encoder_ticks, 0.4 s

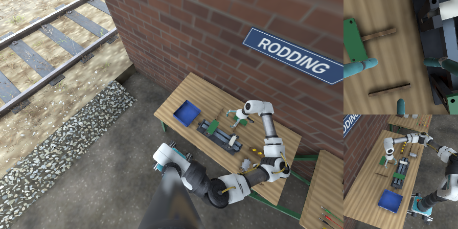R joints 76 41 -76 78 -103 92 81, 599 -202 153, 1 -1 -100, -71 71 -2, 97, tips 0 -55 199, 48 27 200, -47 28 199. Torso joints 470. Base. Camera 24 25 1120, 28 22 -93, 61 -79 -1
2912,2515,1182,2941,881,3093,2968,97,0,-55,199,48,27,200,-47,28,199,470,0,0,2048

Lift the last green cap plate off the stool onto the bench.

2923,2519,1181,3090,907,3134,3338,98,0,-55,199,48,27,200,-47,28,199,469,0,0,2048
